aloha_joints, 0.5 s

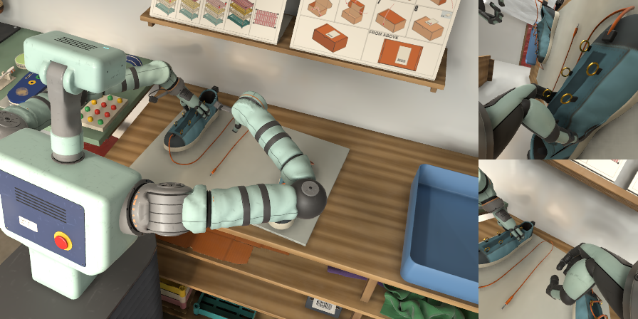R joints 69 76 -42 119 91 -78 90, 543 -193 210, 0 34 -94, 100 -1 0, 5, tips 14 26 91, 15 53 92, 5 36 62. L joints 83 30 -58 52 112 -59 -58, 695 36 69, 41 -2 -91, 4 100 0, 64, tips 13 -4 105, 18 -81 106, 3 -80 105. Torso joints 166. Base. Camera -445 -619 1123, 66 28 -70, 43 -90 5
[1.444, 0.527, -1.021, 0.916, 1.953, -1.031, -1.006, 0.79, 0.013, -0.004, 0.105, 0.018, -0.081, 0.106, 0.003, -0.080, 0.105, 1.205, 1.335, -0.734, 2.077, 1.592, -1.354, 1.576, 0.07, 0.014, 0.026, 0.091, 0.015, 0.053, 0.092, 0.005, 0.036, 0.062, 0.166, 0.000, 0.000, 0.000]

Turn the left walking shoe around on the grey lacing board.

[1.494, 0.625, -1.070, 1.105, 1.861, -1.010, -0.730, 0.61, 0.014, -0.031, 0.102, 0.018, -0.064, 0.107, 0.003, -0.071, 0.105, 1.205, 1.337, -0.734, 2.080, 1.592, -1.354, 1.578, 0.06, 0.015, 0.026, 0.091, 0.015, 0.053, 0.092, 0.006, 0.037, 0.062, 0.166, 0.000, 0.000, 0.000]
